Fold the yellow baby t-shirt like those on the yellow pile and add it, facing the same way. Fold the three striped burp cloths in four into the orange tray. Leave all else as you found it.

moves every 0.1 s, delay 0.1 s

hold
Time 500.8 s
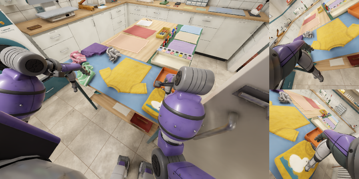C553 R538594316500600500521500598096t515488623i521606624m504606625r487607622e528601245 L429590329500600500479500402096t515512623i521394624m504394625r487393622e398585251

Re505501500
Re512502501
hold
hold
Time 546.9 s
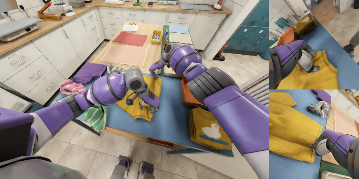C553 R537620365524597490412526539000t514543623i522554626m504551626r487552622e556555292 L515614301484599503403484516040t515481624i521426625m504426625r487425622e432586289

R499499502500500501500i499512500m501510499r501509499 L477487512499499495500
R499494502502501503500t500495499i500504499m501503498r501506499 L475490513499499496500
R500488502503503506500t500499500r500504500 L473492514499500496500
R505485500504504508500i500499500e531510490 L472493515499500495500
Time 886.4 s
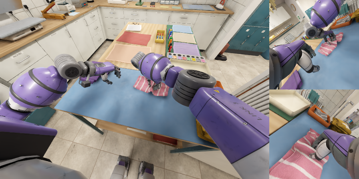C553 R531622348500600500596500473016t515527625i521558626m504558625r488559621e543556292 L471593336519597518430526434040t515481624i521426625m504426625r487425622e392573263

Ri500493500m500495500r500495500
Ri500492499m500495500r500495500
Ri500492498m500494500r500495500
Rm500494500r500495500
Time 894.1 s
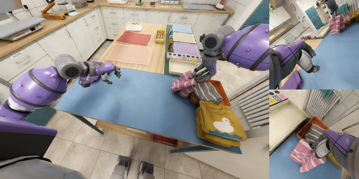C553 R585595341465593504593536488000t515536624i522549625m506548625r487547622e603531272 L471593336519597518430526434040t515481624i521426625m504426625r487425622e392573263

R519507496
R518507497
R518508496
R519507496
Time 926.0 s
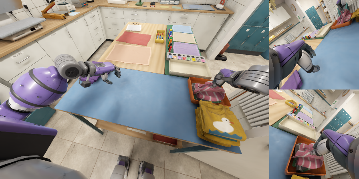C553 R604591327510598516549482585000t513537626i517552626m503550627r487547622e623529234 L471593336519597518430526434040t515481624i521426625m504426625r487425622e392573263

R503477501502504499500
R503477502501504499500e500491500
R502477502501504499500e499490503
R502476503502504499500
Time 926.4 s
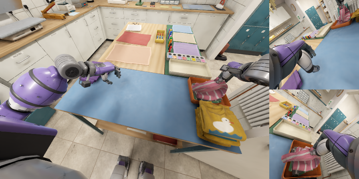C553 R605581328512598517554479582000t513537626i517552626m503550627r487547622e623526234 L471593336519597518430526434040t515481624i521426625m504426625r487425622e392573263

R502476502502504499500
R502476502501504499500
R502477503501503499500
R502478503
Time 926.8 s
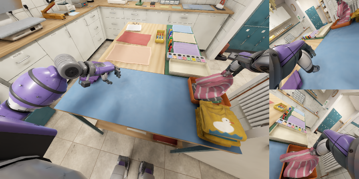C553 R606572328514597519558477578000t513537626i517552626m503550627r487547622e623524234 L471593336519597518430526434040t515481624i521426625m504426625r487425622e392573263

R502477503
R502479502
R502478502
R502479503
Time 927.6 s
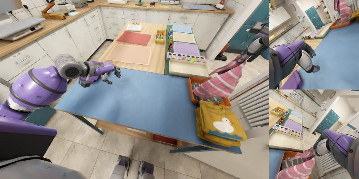C553 R608554331515597519559476577000t513537626i517552626m503550627r487547622e622519235 L471593336519597518430526434040t515481624i521426625m504426625r487425622e392573263

R501484502
R501486502
R501488502
R501493501
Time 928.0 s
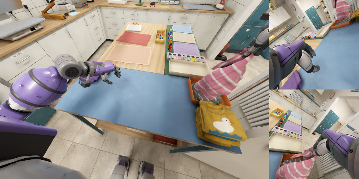C553 R608547332515597519559476577000t513537626i517552626m503550627r487547622e621517236 L471593336519597518430526434040t515481624i521426625m504426625r487425622e392573263

hold
R500500500
hold
hold
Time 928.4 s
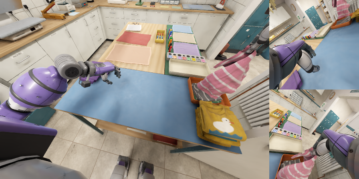C553 R608546332515597519559476577000t513537626i517552626m503550627r487547622e621516236 L471593336519597518430526434040t515481624i521426625m504426625r487425622e392573263

hold
hold
hold
hold
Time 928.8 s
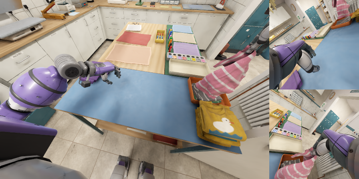C553 R608546332515597519559476577000t513537626i517552626m503550627r487547622e621516236 L471593336519597518430526434040t515481624i521426625m504426625r487425622e392573263

hold
hold
hold
hold
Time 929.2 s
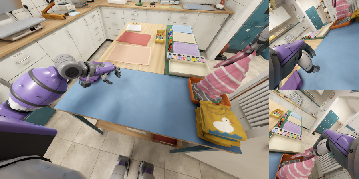C553 R608546332515597519559476577000t513537626i517552626m503550627r487547622e621516236 L471593336519597518430526434040t515481624i521426625m504426625r487425622e392573263

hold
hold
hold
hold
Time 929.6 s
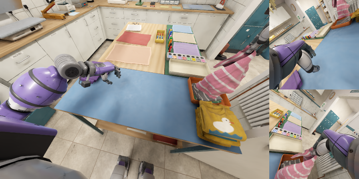C553 R608546332515597519559476577000t513537626i517552626m503550627r487547622e621516236 L471593336519597518430526434040t515481624i521426625m504426625r487425622e392573263

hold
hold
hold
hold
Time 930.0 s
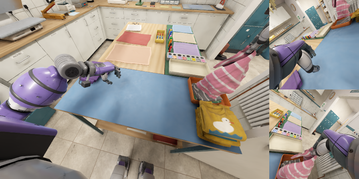C553 R608546332515597519559476577000t513537626i517552626m503550627r487547622e621516236 L471593336519597518430526434040t515481624i521426625m504426625r487425622e392573263

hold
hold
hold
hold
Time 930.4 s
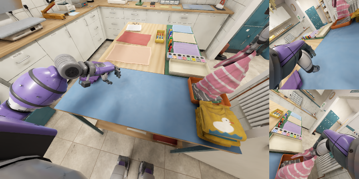C553 R608546332515597519559476577000t513537626i517552626m503550627r487547622e621516236 L471593336519597518430526434040t515481624i521426625m504426625r487425622e392573263

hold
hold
R493499502500498500500
R486498503500497500500
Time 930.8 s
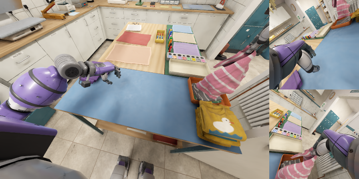C553 R608546332515597519559476577000t513537626i517552626m503550627r487547622e621516236 L471593336519597518430526434040t515481624i521426625m504426625r487425622e392573263

R481498504500497500500
R479498504500497500500
R477498505500496500500
R475497505500496500500e495491511
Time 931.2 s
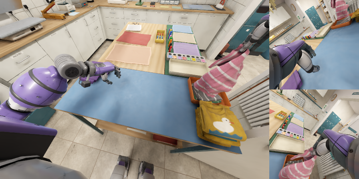C553 R600545334514597520554476580000t513537626i517552626m503550627r487547622e620515241 L471593336519597518430526434040t515481624i521426625m504426625r487425622e392573263

R474497506500496500500
R472497506500496500500
R471498506500497500500
R470498507500497500500
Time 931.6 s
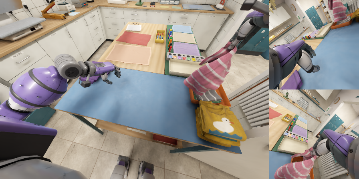C553 R588544336513597521550476583000t513537626i517552626m503550627r487547622e617511247 L471593336519597518430526434040t515481624i521426625m504426625r487425622e392573263

R470499507500496500500
R470499507500496500500
R470499507500496501500e488492518
R471499506500497500500e488492517
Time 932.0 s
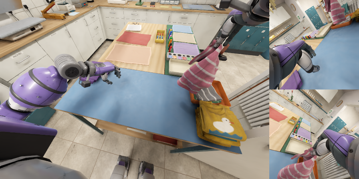C553 R575543339512597522545476586000t513537626i517552626m503550627r487547622e612509255 L471593336519597518430526434040t515481624i521426625m504426625r487425622e392573263

R471499506500497500500e487491517
R471500506500496500500
R473501506500496500500
R475499506500496500500
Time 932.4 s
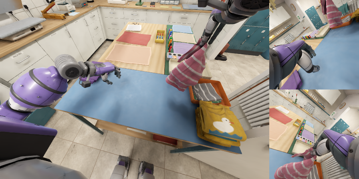C553 R563543341511597522541476588000t513537626i517552626m503550627r487547622e607506262 L471593336519597518430526434040t515481624i521426625m504426625r487425622e392573263

R477500505500497501500
R478500505500497501500
R480501504500498500500
R483501504
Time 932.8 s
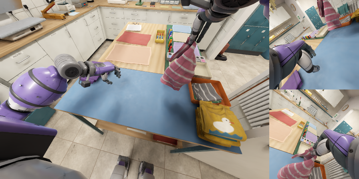C553 R554543343509597522537476590000t513537626i517552626m503550627r487547622e603505266 L471593336519597518430526434040t515481624i521426625m504426625r487425622e392573263

R490500502
hold
hold
hold
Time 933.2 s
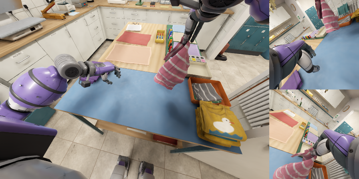C553 R550543344509597522537476590000t513537626i517552626m503550627r487547622e600505269 L471593336519597518430526434040t515481624i521426625m504426625r487425622e392573263

hold
hold
hold
R500500500
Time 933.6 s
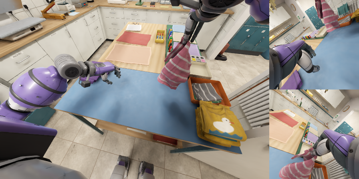C553 R550543344509597522537476590000t513537626i517552626m503550627r487547622e600505269 L471593336519597518430526434040t515481624i521426625m504426625r487425622e392573263

hold
hold
hold
hold
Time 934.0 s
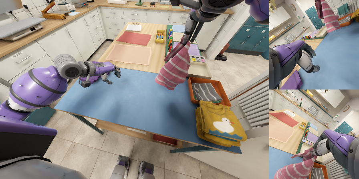C553 R550543344509597522537476590000t513537626i517552626m503550627r487547622e600505269 L471593336519597518430526434040t515481624i521426625m504426625r487425622e392573263

hold
hold
hold
hold
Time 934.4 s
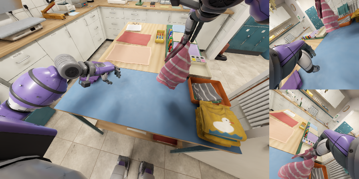C553 R550543344509597522537476590000t513537626i517552626m503550627r487547622e600505269 L471593336519597518430526434040t515481624i521426625m504426625r487425622e392573263

hold
hold
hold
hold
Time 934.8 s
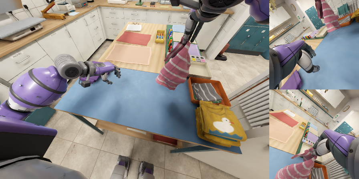C553 R550543344509597522537476590000t513537626i517552626m503550627r487547622e600505269 L471593336519597518430526434040t515481624i521426625m504426625r487425622e392573263

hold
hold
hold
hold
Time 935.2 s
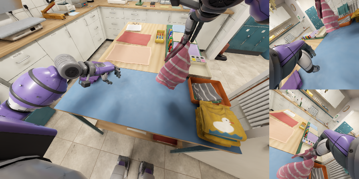C553 R550543344509597522537476590000t513537626i517552626m503550627r487547622e600505269 L471593336519597518430526434040t515481624i521426625m504426625r487425622e392573263

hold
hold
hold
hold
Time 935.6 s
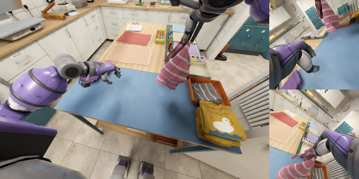C553 R550543344509597522537476590000t513537626i517552626m503550627r487547622e600505269 L471593336519597518430526434040t515481624i521426625m504426625r487425622e392573263

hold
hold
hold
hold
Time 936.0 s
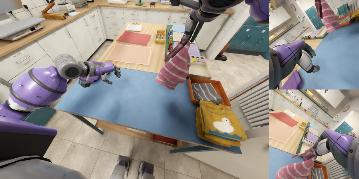C553 R550543344509597522537476590000t513537626i517552626m503550627r487547622e600505269 L471593336519597518430526434040t515481624i521426625m504426625r487425622e392573263

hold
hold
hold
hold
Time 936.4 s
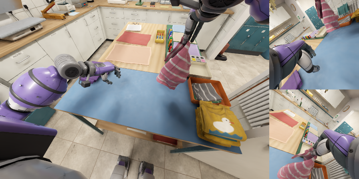C553 R550543344509597522537476590000t513537626i517552626m503550627r487547622e600505269 L471593336519597518430526434040t515481624i521426625m504426625r487425622e392573263

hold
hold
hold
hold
